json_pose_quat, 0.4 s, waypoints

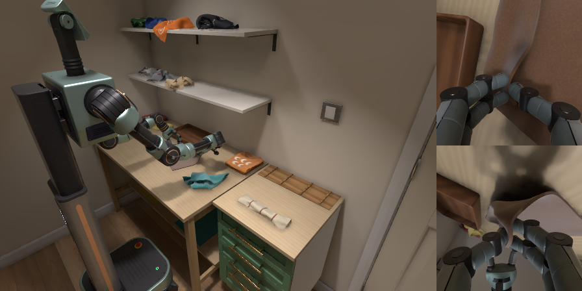R 584 -54 90, 6 78 -62, -87 -26 -41, 0, tips 0 -6 146, 12 7 148, -12 5 147. L 573 150 58, 43 -20 -88, -90 -18 -40, 0, tips 0 8 144, 12 -8 146, -12 -7 146. Base. Camera -213 -1068 816, 60 64 -48, 72 -70 -3
{"right": {"position": [0.584, -0.054, 0.090], "rotation": [0.388, -0.769, 0.469, 0.197], "gripper": 0.000, "thumb": [0.000, -0.006, 0.146], "index": [0.012, 0.007, 0.148], "middle": [-0.012, 0.005, 0.147]}, "left": {"position": [0.573, 0.150, 0.058], "rotation": [0.071, -0.732, 0.636, -0.236], "gripper": 0.000, "thumb": [0.000, 0.008, 0.144], "index": [0.012, -0.008, 0.146], "middle": [-0.012, -0.007, 0.146]}, "base": [0.000, 0.000, 0.000]}

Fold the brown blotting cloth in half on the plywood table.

{"right": {"position": [0.561, -0.046, 0.103], "rotation": [0.407, -0.776, 0.448, 0.177], "thumb": [0.000, 0.021, 0.129], "index": [0.012, -0.017, 0.135], "middle": [-0.012, -0.016, 0.135]}, "left": {"position": [0.578, 0.159, 0.087], "rotation": [0.065, -0.672, 0.700, -0.233], "thumb": [0.000, -0.013, 0.132], "index": [0.012, 0.009, 0.137], "middle": [-0.012, 0.010, 0.137]}}
